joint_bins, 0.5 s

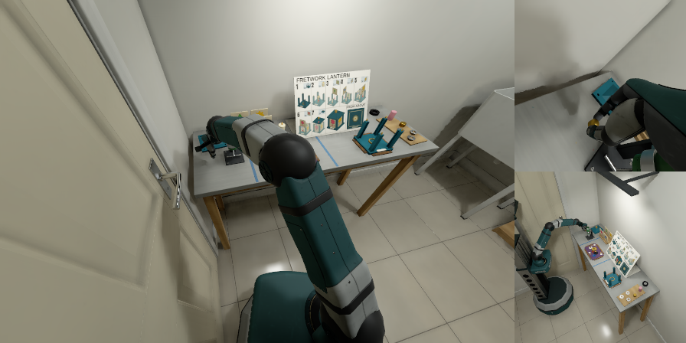R joints -41 40 77 26 0, 578 465 60, 1 1 -100, 76 65 1, 3, tips 15 33 124, 16 59 125, 7 44 64. Torso joints 473. Base. Head 8 49. Camera 17 184 622, 65 9 -75, 13 -99 0

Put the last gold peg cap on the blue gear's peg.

144 67 203 116 127 0 128 128 128 128 128 128 128 129 127 128 128 128 128 128 128
